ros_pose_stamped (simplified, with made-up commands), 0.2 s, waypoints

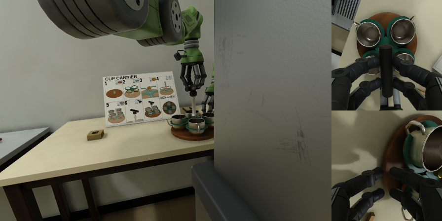R 517 -183 850, -23 39 -89, -45 77 46, 7, tips 19 -11 147, 18 11 147, -18 11 147, -18 -12 147. L 456 -76 1001, 0 0 -100, 91 41 0, 13, tips 19 13 146, 18 -16 146, -18 -14 146, -18 16 146. Base. Camera -164 175 1080, 95 -19 -26, -22 -97 -8
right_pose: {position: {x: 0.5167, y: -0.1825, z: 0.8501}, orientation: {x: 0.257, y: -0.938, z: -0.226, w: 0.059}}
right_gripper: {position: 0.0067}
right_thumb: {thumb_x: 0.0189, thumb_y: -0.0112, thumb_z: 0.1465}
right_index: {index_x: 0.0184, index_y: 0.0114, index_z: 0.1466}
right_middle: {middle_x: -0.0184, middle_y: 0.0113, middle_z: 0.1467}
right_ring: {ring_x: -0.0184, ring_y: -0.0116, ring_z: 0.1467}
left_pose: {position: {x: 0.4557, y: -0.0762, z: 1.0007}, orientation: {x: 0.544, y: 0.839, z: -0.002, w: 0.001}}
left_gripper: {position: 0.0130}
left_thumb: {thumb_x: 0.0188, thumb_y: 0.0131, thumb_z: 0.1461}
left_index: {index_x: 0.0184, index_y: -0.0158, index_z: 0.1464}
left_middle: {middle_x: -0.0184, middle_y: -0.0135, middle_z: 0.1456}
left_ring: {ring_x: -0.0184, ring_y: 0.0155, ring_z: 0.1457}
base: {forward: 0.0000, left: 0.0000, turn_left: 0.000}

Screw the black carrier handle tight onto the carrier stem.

right_pose: {position: {x: 0.5168, y: -0.1829, z: 0.8505}, orientation: {x: 0.253, y: -0.938, z: -0.228, w: 0.060}}
right_thumb: {thumb_x: 0.0189, thumb_y: -0.0115, thumb_z: 0.1466}
right_index: {index_x: 0.0184, index_y: 0.0112, index_z: 0.1470}
right_middle: {middle_x: -0.0184, middle_y: 0.0115, middle_z: 0.1469}
right_ring: {ring_x: -0.0184, ring_y: -0.0119, ring_z: 0.1470}
left_pose: {position: {x: 0.4558, y: -0.0759, z: 0.9981}, orientation: {x: 0.743, y: 0.670, z: -0.002, w: 0.000}}
left_gripper: {position: 0.0005}
left_thumb: {thumb_x: 0.0187, thumb_y: -0.0142, thumb_z: 0.1309}
left_index: {index_x: 0.0184, index_y: 0.0233, index_z: 0.1228}
left_middle: {middle_x: -0.0184, middle_y: 0.0216, middle_z: 0.1243}
left_ring: {ring_x: -0.0184, ring_y: -0.0212, ring_z: 0.1238}
base: {forward: -0.0002, left: 0.0002, turn_left: 0.000}
